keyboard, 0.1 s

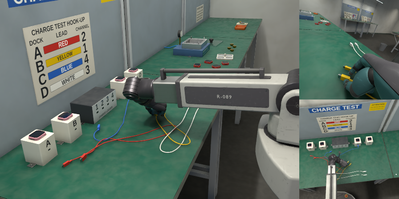R 2 574 1181, -12 89 43, 94 -3 33, 0, tips 16 42 121, 16 64 122, 6 36 86, -9 31 77, -18 32 69. Base. Camera 590, -1 40 92, 100 3 0

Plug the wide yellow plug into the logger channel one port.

> r2 thumb 0 3 -2 index 0 -3 -2 ring -1 0 1
